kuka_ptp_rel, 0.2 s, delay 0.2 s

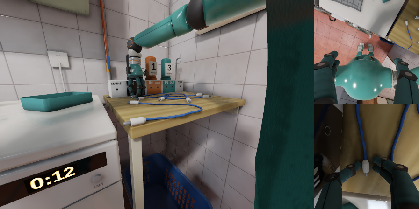R joints -57 138 72 64 118 -79 -169, 559 -433 867, -2 7 -100, -100 6 3, 26, tips 0 -22 145, 12 22 146, -12 21 147. L joints 167 43 -71 79 -40 115 -1, 304 -5 1259, 0 0 -100, 0 -100 0, 126, tips 0 75 145, 12 -74 147, -12 -74 147. Torso joints 374. Base. Camera 150 -74 947, 58 -78 -24, -80 -60 0

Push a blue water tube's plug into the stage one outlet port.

R: PTP_REL {A1 0.09, A2 -0.07, A3 0.01, A4 0.09, A5 -0.03, A6 -0.05, A7 0.05}
R: GRIP(14.7)
R: SET_thumb({thumb_x 0.0, thumb_y 2.1, thumb_z -0.5})
R: SET_index({index_x 0.0, index_y -1.9, index_z 0.1})
R: SET_middle({middle_x 0.0, middle_y -2.0, middle_z 0.0})
